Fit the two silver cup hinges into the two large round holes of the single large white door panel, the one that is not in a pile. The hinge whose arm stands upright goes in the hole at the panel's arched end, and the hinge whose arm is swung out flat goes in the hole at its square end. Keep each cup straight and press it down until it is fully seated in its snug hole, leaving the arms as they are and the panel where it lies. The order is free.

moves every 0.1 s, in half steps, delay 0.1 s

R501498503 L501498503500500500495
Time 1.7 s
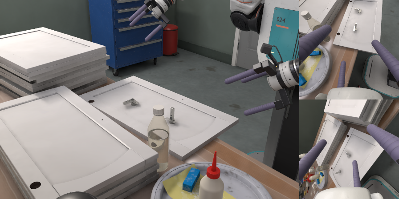C527 R483584581426560470463501593116e571490531 L565601457427555541541486590116e699546392

L492506512496500499500
L477516528492498497500
L470522538489496494495
R499502502 L467526541489496494500
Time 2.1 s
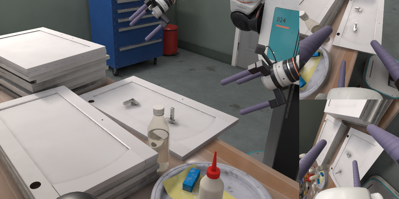C527 R484584581426560470463500593116e571490530 L561603460428557539540488591107e693542392

L467526541489496494500
L466528543489496494495
L459532549487494494500
L454536560483494494496e376518510
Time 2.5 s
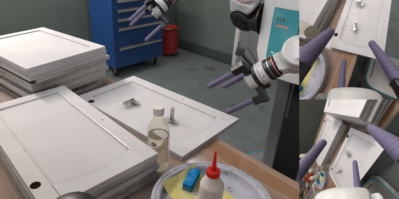C527 R483584581426560470463500593116e571491530 L553610469430564532537494593101e674537392

L447540566483494494500e368544515
L445546568484494492500e364558525
L445550566482494492500e366560538
L447550562480494491500e373562549
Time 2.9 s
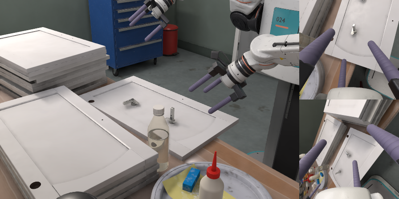C527 R483584581426560470463500593116e571491530 L541620484434572520533504594097e645544396

L447548556477498486500e385556557
L445544542473506474497e392530573
L452534530472516465496e411506573
L464516517476522460500e432486567
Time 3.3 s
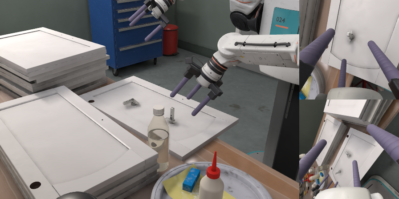C527 R483584581426560470463501593116e571490530 L528630494446584507536516592095e619554409

L477504507481526457495
L480500502485526459500
L483500500489526460494
L485502501494522464500
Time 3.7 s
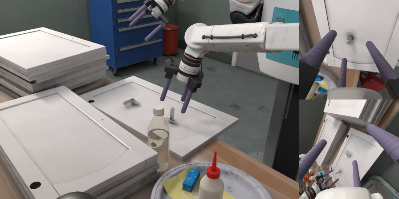C527 R483584581426560470463501593116e571490530 L522632496476597502558513581083e605549424

L489502500495518471494
L496504501495514477500
L498504499497510484500
L500502500499506491500
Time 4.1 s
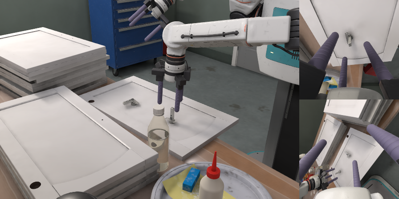C527 R483584581426560470463501593116e571490530 L520633496498600500569501572076e598548436

hold
hold
hold
hold
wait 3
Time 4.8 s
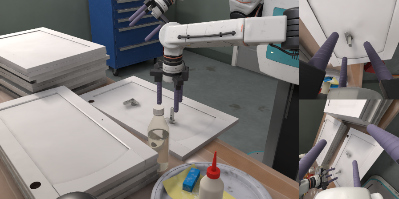C527 R483584581426560470463501593116e571490530 L519634496500600500570500571076e596549439

hold
L504498499
L504496499
L504496499
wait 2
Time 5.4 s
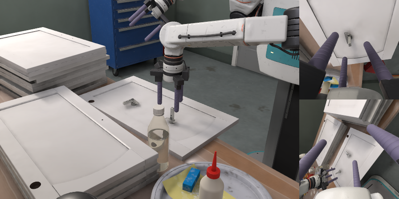C527 R483584581426560470463501593116e571490530 L520633496500600500570500571076e596548438

L503500499500500500494
L503512499
L503526499500500500479
L503536499
L503536499499500502485
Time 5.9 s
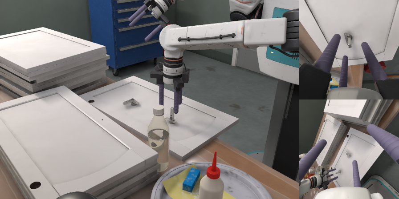C527 R483584581426560470463501593116e571490530 L520636496501600500570500571055e596550438

L504530499
L504520499500500500488
L502508501
L502502501
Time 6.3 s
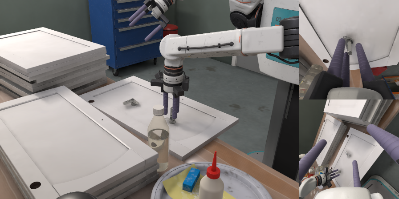C527 R483584581426560470463501593116e571490530 L520643496500600500570500571028e595554438

hold
L503498499500500500472
L503498499
hold
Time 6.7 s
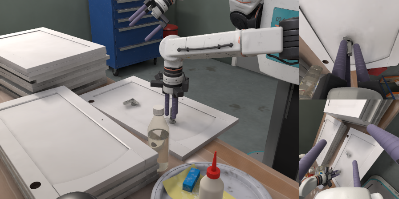C527 R483584581426560470463501593116e571490530 L520644496501600500570500571014e595554438

hold
hold
hold
L503484499
L503472499501496503500
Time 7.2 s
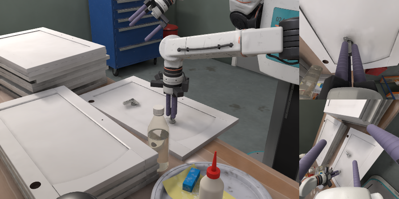C527 R483584581426560470463501593116e571490530 L520644496501600500570500571013e595554438

L501466496501484503500
L500468494500470500500
L500476489501458498500
L500484487500450500500
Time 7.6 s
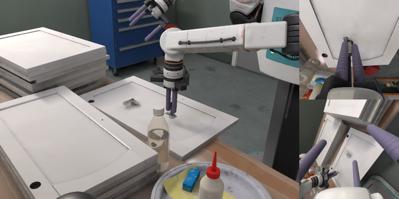C527 R483584581426560470463501593116e571490530 L520637495500600500558500581013e596551437

L498490487500444500500
L498492487500440500500
L501494485500438500500
L501496485498438499500
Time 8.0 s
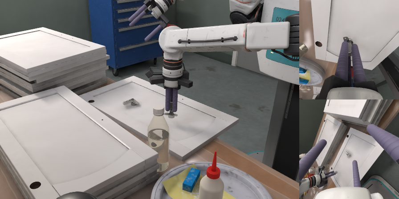C527 R483584581426560470463501593116e571490530 L519635492500600500518500598013e597551436

L499498485498438499500
L497498484499438502500
L500496483499438502500
L500496483500440500500
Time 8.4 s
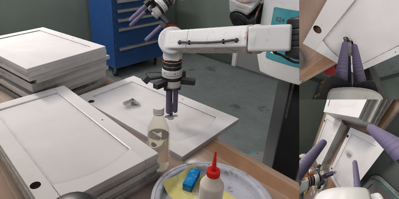C527 R483584581426560470463501593116e571490531 L518635489500600500470500596013e598553434

L500496483500440500500
L497498484500438500500
L497498484500438500500
L500498483500438500500
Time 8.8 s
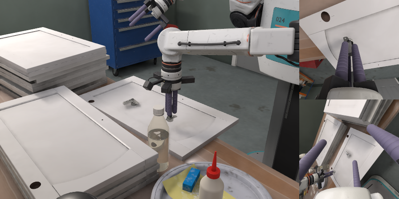C527 R483584581426560470463501593116e571490531 L517635485501600500430500572013e599554432

L500498481499438502500
L499498478499438502500
L498496480500440500500
L496496480500440500500
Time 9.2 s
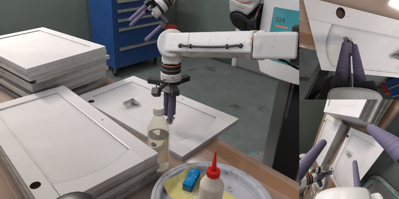C527 R483584581426560470463501593116e571490531 L517635481500600500405500532013e600556430

L497498478500438500500
L498500476500438500500
L498498476500438500500
L496498475500438500500
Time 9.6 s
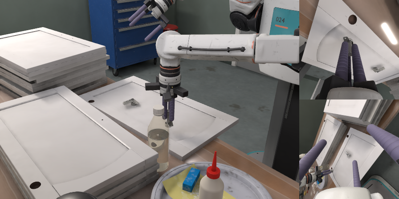C527 R483584581426560470463501593116e571490531 L516635476500600500401500485013e601558428

L496500475500442500500
L497500473500446500500
L498500474499454502500
L498502476499462502500
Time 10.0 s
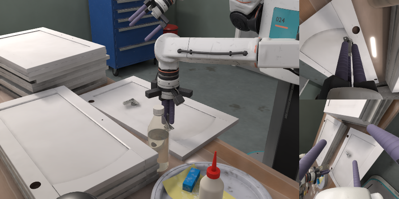C527 R483584581426560470463501593116e571490531 L514636470500600500417500445013e602560427

L497504478498472499500
L496506480498480499500
L500504487500490500500
L502500494
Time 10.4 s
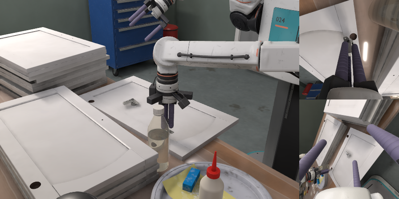C527 R483584581426560470463501593116e571490531 L513637465500600500429500430013e602561426

hold
hold
hold
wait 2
L496506492
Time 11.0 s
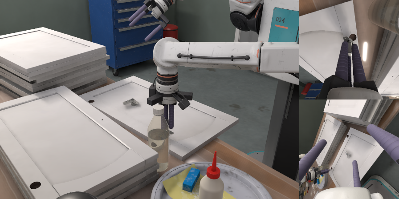C527 R483584581426560470463501593116e571490531 L513637465500600500429500430013e602561425

L492514487500498500500
L494516487
L496514492
L499510496499500502500
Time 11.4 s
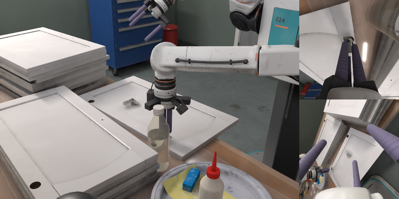C527 R483584581426560470463501593116e571490531 L511640463501600500430501429013e602563426

L503508499
L503510499
L503510499
L502504501
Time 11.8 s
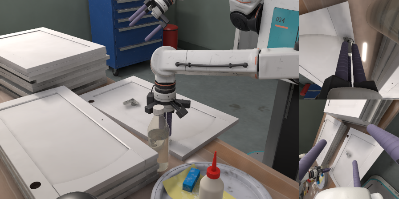C527 R483584581426560470463501593116e571490531 L511643463500600500430500429013e602565426

hold
hold
hold
L503504499
L503512499
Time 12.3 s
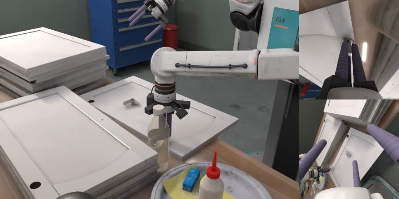C527 R483584581426560470463501593116e571490531 L511644463500600500430500429013e602565426

L503514499
L502510501
L502510501
L503514499
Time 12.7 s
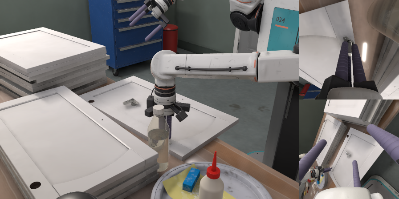C527 R483584581426560470463501593116e571490531 L511646463500600500430500429013e601567426

hold
hold
R497516478493506495490 L503506499
R495530460489512490500 L503500499
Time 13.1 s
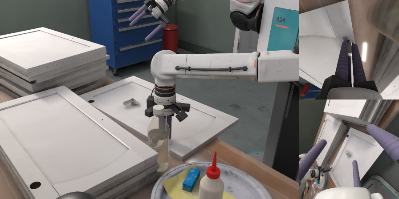C527 R483584581426560470463502593116e571490531 L511646463500600500430500429013e601567427

R497522471492510493500e503512478 L503498499
R503504491e511486517
Re516474533
Re516474533 L504498501
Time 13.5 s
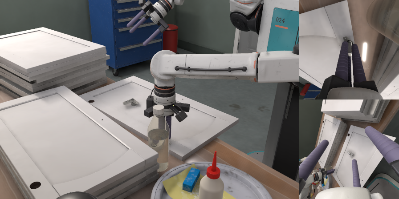C527 R482589576427562471469508595106e572492528 L511646462500600500430500429013e601566426

Re514478532
Re513478534
Re515480537
R501508490497504497491e508490520 L503500499500500500517
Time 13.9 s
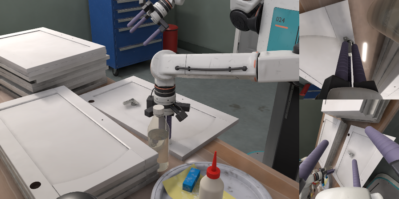C527 R482589576427562471468508595106e576486536 L511646463500600500430500429013e601566426

R499534461489512490500
R496556437483520483489 L503488499500500500526
R499568425481524481500 L503464499
R503574425479526480500e487528459 L510438497499502504515
